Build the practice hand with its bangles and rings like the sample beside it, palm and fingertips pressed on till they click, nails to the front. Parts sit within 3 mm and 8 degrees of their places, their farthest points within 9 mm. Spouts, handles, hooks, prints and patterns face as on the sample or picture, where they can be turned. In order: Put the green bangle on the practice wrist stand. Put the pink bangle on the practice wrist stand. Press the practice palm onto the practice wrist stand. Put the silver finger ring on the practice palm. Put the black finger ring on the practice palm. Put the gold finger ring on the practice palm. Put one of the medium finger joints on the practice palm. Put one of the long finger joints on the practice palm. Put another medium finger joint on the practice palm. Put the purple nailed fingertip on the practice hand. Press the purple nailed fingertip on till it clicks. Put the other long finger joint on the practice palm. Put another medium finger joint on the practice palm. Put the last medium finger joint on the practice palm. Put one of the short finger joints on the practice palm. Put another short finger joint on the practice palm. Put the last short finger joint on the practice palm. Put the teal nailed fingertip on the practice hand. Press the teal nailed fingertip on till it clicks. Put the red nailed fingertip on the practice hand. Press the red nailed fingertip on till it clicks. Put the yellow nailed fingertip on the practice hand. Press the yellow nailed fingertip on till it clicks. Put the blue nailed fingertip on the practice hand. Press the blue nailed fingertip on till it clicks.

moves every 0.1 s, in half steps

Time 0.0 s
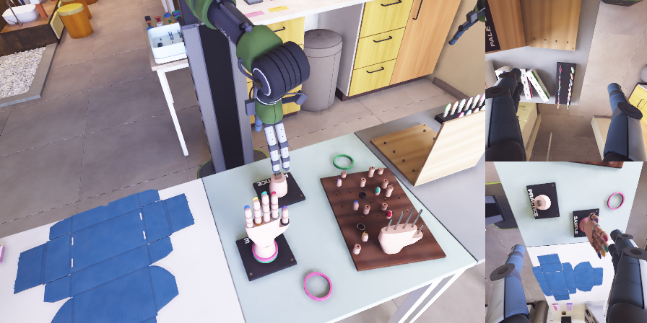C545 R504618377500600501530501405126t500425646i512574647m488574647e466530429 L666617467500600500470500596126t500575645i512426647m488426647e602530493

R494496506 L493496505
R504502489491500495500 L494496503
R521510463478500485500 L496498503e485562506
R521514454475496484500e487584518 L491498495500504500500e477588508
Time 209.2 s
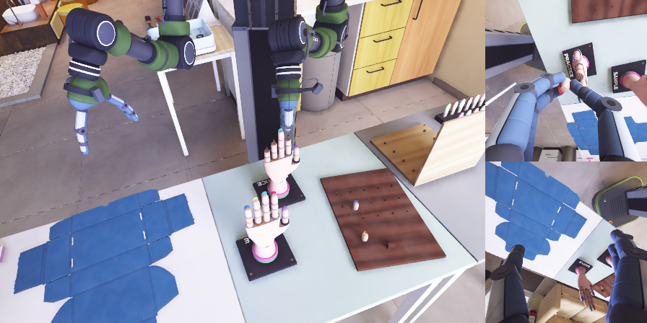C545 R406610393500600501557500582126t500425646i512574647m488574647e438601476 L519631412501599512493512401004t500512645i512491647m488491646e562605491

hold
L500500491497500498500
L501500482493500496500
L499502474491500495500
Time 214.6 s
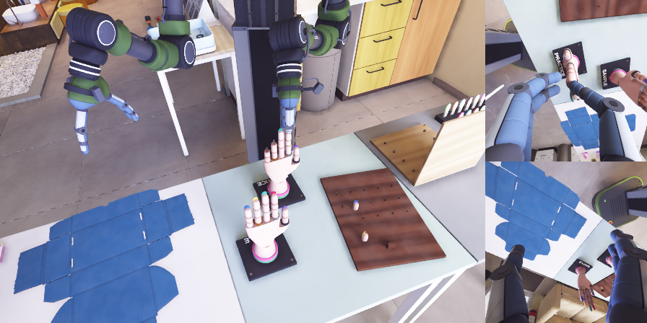C545 R406610393500600501557500582126t500425646i512574647m488574647e438601476 L519631409500600501493501400012t500513643i512484646m488484647e565605495

Lt500509505
Lt500510506
Lt500511506
Lt500512506
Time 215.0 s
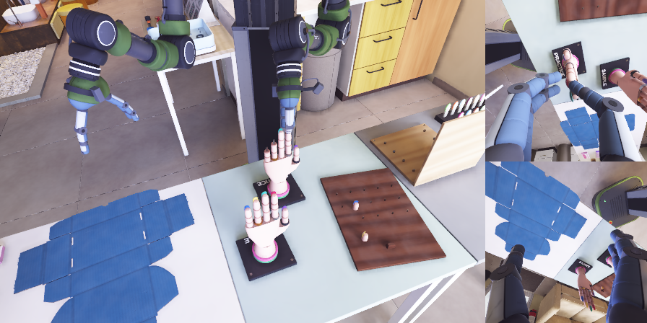C545 R406610393500600501557500582126t500425646i512574647m488574647e438601476 L519631409500600500493500400012t500513643i512484646m488484647e565605495

L504522509t500523505i500491500m500491500
L504506509t500526505
L503486506t500527504i500492500
L502468501t500525503
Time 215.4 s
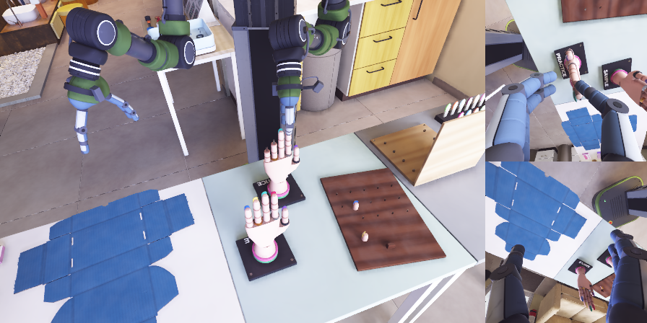C545 R406610393500600501557500582126t500425646i512574647m488574647e438601476 L519631411500600502493502400037t500531648i512477647m488476647e565605495

L501458498t500505500
Lt500490498
L502482505t500487498
Lt500490498
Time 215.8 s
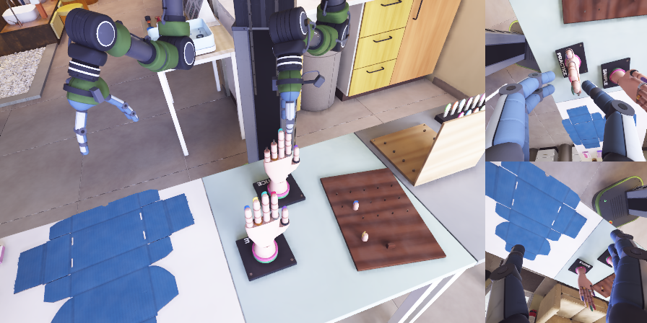C545 R406610392500600501557499582126t500425646i512574647m488574647e438601476 L520626410500600503493503400041t500533647i512475647m488475647e563605492

hold
hold
hold
hold
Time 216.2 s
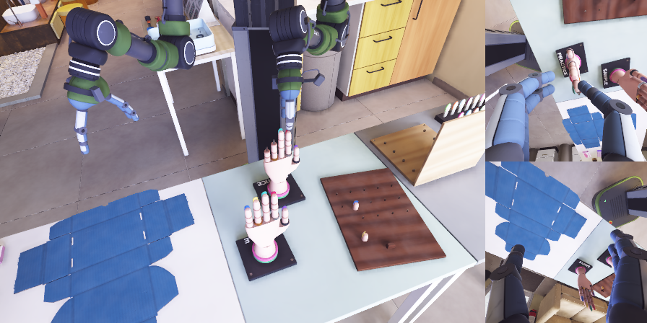C545 R406610393500600501557500582126t500425646i512574647m488574647e438601476 L520626410500600503493503400034t500526646i512475647m488475647e563605492

hold
L500500500
hold
hold
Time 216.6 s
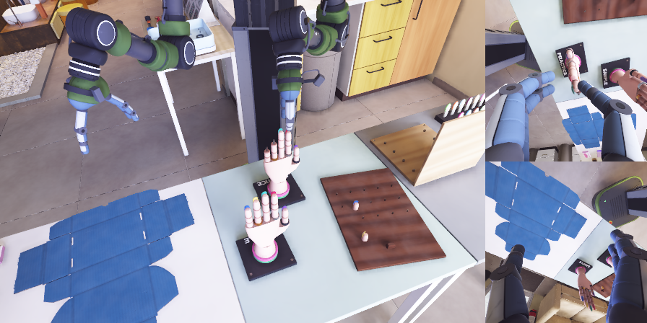C545 R406610393500600501557500582126t500425646i512574647m488574647e438601476 L519626410500600503493503400034t500526646i512475647m488475647e563605492

hold
L508496493500498500500
L519496483500496500500
L537506463500488500500
L551520446502478501500
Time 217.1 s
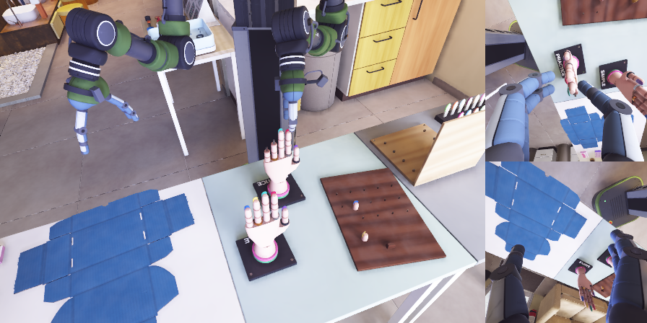C545 R406610393500600501557500582126t500425646i512574647m488574647e438601476 L522626407500600504495504400034t500526646i512475647m488475647e562605491

L562538431503468499500
L568548424503460499500
L572556421503454499500
L572560421503452499500
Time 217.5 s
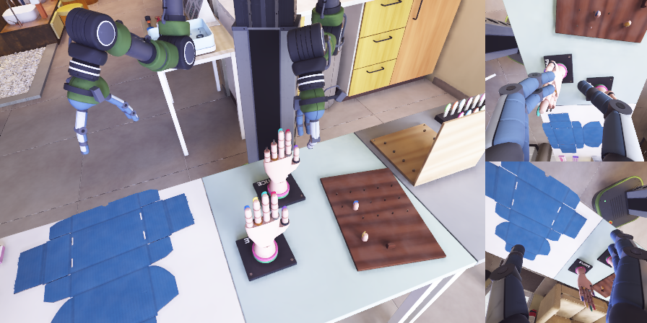C545 R406610393500600501557500582126t500425646i512574647m488574647e438601476 L532632395499600506516506401034t500526646i512475647m488475647e557606486

L573564424502452501500
L571566423502452501500
L570568425502452501500
L569570426503452499500
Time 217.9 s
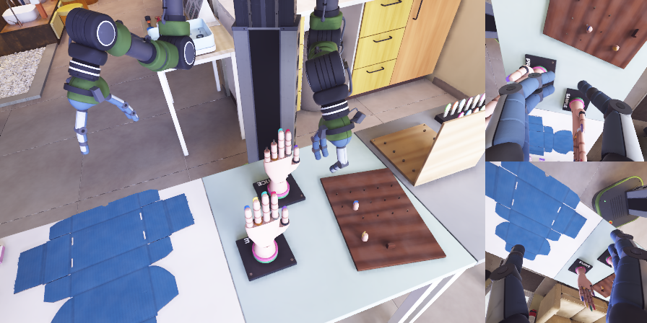C545 R406610393500600501557500582126t500425646i512574647m488574647e438601476 L543643383496600507541508409034t500526646i512475647m488475647e554606477

L568572428503452499500
L568574428502452501500
L565578429500454500500
L563580432500454500500
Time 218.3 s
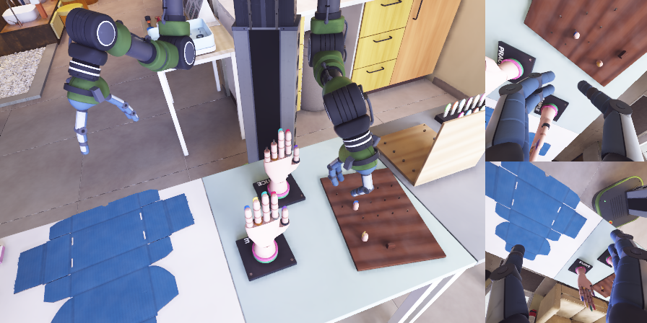C545 R406610393500600501557500582126t500425646i512574647m488574647e438601476 L554656371493599508564510424034t500526646i512475647m488475647e554606466

L560582435502452501500
L558586438501452503500
L554588445501456503500
L545588452500462500500
